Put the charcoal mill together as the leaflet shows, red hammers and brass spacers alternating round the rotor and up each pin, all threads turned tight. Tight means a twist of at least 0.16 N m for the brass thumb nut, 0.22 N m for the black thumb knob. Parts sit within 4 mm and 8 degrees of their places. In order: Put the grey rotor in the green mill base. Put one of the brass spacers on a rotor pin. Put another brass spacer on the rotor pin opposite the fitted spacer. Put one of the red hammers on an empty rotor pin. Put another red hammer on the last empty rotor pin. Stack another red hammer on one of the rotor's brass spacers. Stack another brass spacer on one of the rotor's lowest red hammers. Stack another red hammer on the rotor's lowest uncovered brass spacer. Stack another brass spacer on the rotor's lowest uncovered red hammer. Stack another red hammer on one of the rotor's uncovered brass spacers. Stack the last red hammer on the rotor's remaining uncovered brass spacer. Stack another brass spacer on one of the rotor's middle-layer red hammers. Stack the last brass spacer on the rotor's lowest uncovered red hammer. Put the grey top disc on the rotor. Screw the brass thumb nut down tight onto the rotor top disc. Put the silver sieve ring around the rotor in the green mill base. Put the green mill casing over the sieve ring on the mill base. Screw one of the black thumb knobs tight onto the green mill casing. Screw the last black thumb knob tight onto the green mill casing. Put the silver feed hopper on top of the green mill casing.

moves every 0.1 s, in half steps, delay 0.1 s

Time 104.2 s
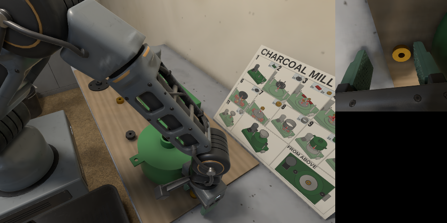C542 R522627305500600500448500585061e463516311

hold
R500500500
hold
R500500500500500500460
R500500500500500500460
R500500500500500500460
hold
R500500500500500500460
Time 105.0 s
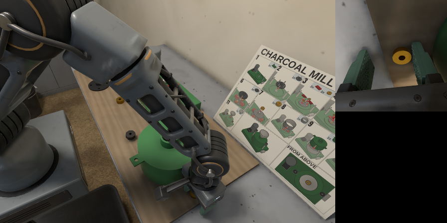C542 R522628305500600500448500585053e464516311

R500500500500500500460
R500500500500500500461
hold
hold
hold
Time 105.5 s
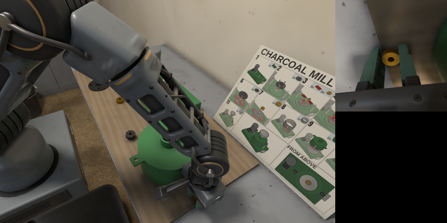C542 R522628305500600500448500585023e464516311

R500498500
R500490500
R500478500
R500458502
R499440504
R497424517
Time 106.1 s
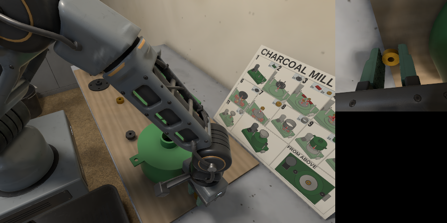C542 R522624305500600500448500585023e462514312

R493414533
R489412560
R487420583
R483434602
R481446614
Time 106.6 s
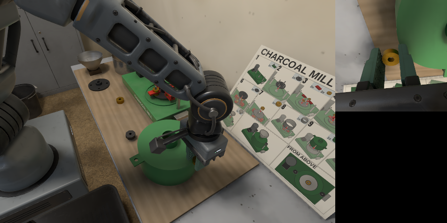C542 R519601319501600499448501585023e449504317

R478458621
R479466625
R479472627
R480476629
R480478629
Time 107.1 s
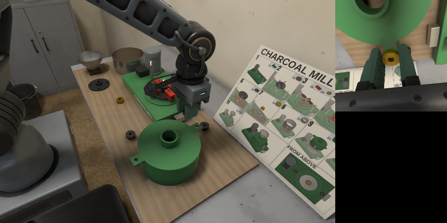C542 R514591351500600499448501585023e442501327

R480480629
R480488629
R480498629
R481516626
R482534620
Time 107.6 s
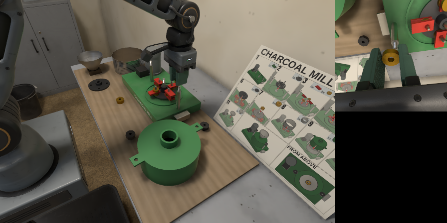C542 R509588384500600499448501585023e443504339

R483548612
R485552597
R489544573
R493532546
R497516521
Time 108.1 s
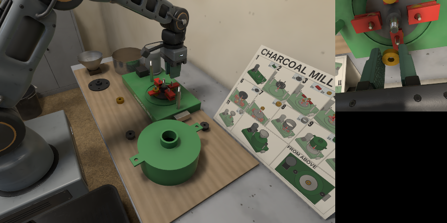C542 R505598409500600499448501585023e448514354

R501506506
hold
hold
R500510500
R500520500
R500532500
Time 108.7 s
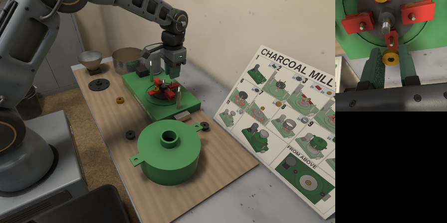C542 R505600410500600500448500585023e449516356

R500536500
R500536500
R500532500
R500526500
R500516500
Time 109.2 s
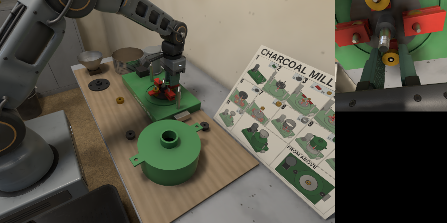C542 R505609410500600499448501585023e451519358

R500506500
hold
hold
R500502500500500500515
hold
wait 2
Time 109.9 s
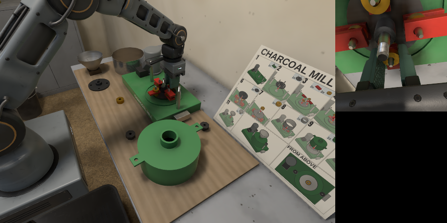C542 R505611410500600500448501585026e451520359

hold
hold
R500494500
R500484500
R498466500
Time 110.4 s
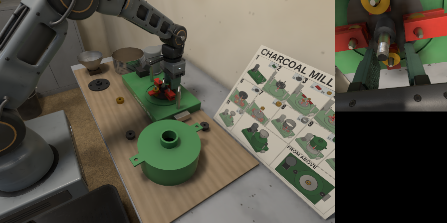C542 R505611410500600500448501585038e451520359

R492448501
R475438506500502500500
R450438514500506502500
R420446521500508502500
R397458526500510500500
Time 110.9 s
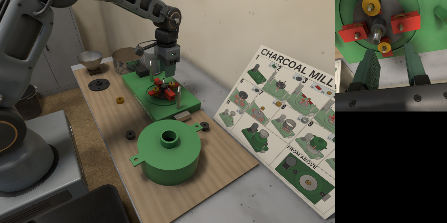C542 R499598412500600500450500586038e445513356

R383480530500510500500
R378506533500512500500
R377530531500512502500
R379544531500512502500
R379552531500512502500
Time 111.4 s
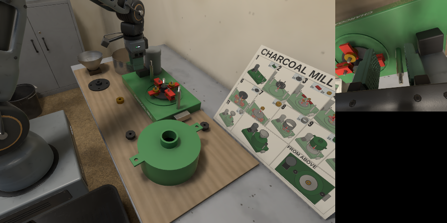C542 R467597420500600500459500591038e431506355

R379554531500510500500
R379554531500510500500
R381554531500510502500
R383552530500512502500
R389550529500510502500
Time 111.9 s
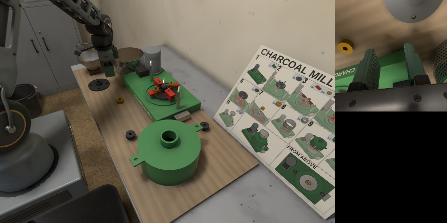C542 R439609428500600499467501595038e421508362

R409540524502508502500
R436530518502506502500
R463516510
R484508504
R498502502500500500500
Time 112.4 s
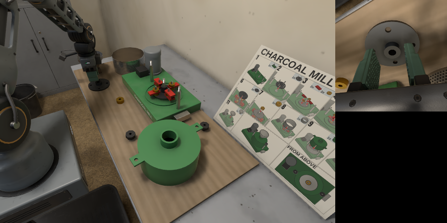C542 R417618433500600500474500596038e413512369

R502500500
hold
R504504499
R510514502
R517526503500502500500
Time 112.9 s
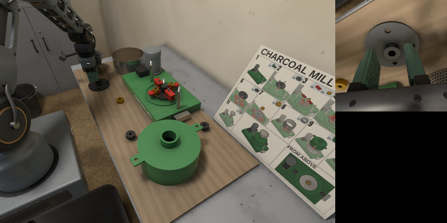C542 R418619433500600500474500596038e413513369

R519536503
R515534504
R506524501
R500512500
hold
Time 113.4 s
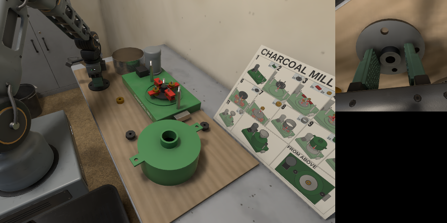C542 R421627434500600500475500597038e415517373

hold
hold
R500500500500500500462
hold
hold
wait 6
